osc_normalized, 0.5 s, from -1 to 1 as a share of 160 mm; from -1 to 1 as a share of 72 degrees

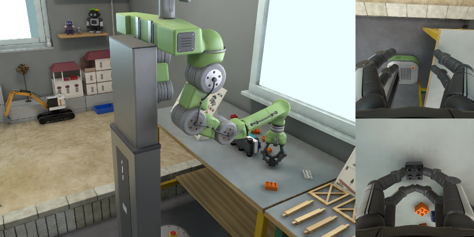R 476 -208 28, -1 0 -100, -72 70 1, 25, tips 19 -21 146, 18 20 146, -18 5 141, -18 -5 141. L 148 593 60, 0 0 -100, 100 1 0, 72, tips 18 44 147, 18 -44 146, -18 -43 147, -18 43 147. Base. Camera -559 -1125 798, 46 79 -40, 87 -49 2

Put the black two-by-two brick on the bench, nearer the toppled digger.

[-0.001, -0.001, -0.044, 0.000, 0.000, 0.000, 0.85, 0.000, 0.000, 0.000, 0.000, 0.000, 0.000, 0.000, 0.000, 0.000, 0.000, 0.000, 0.000, 0.000, 0.000, 0.000, 0.000, 0.000, 0.000, -0.14, 0.000, 0.000, 0.000, 0.000, 0.000, 0.000, 0.000, 0.000, 0.000, 0.000, 0.000, 0.000, 0.000, 0.000, 0.000]
